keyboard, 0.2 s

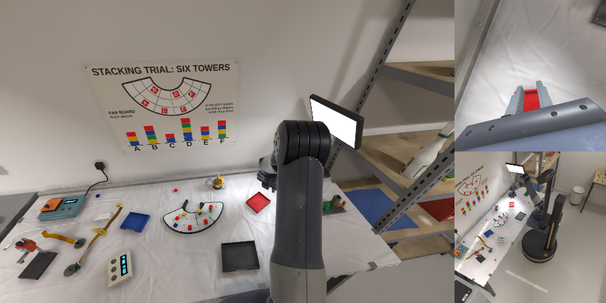R 214 680 575, 21 94 26, 76 1 -65, 28. Base. Head -8 38. Camera 758, 0 62 79, 100 0 0

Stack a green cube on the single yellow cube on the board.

> d46 f6 w13 k1 e3
